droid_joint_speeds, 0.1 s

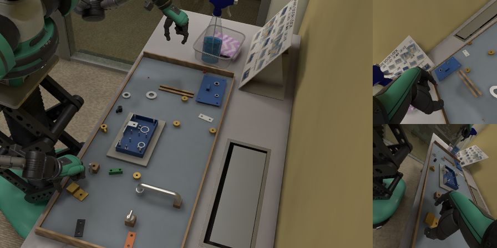R joints 45 98 -72 128 112 -35 -65, 304 -272 810, 0 0 -100, 30 95 0, 43, tips 15 7 124, 15 86 125, 7 44 74, -10 40 66, -22 39 60. L joints 5 45 21 125 48 -90 11, 441 377 950, 0 0 -100, -100 0 0, 28, tips 15 -17 124, 15 -76 125, 6 -43 74, -9 -40 66, -21 -39 59. Torso joints 246. Base. Camera 766 -883 1838, -13 68 -72, 96 27 8

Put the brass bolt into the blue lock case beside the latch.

[-0.02, -0.02, -0.01, -0.02, -0.02, 0.02, -0.01, 0.56, 0.000, 0.000, 0.000, 0.000, 0.000, 0.000, 0.000, 0.000, 0.000, 0.000, 0.000, 0.000, 0.000, 0.000, 0.000, 0.00, 0.00, 0.01, 0.00, 0.00, 0.00, 0.00, 0.71, 0.000, 0.000, 0.000, 0.000, 0.000, 0.000, 0.000, 0.000, 0.000, 0.000, 0.000, 0.000, 0.000, 0.000, 0.000, 0.000, 0.000, 0.000, 0.00]
